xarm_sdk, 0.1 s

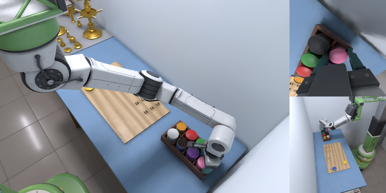R 703 -399 77, 0 0 -100, -69 -73 0, 65. Base. Camera 279 -462 935, 42 47 -78, 77 -64 3
arm.set_servo_cartesian([703.4, -399.3, 77.4, 179.9, 0.0, -43.5])
arm.set_gripper_position(586)
base.move(0.0, 0.0, 0.0)

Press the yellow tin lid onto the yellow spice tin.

arm.set_servo_cartesian([703.7, -398.9, 101.6, 180.0, -0.1, -43.5])
arm.set_gripper_position(613)
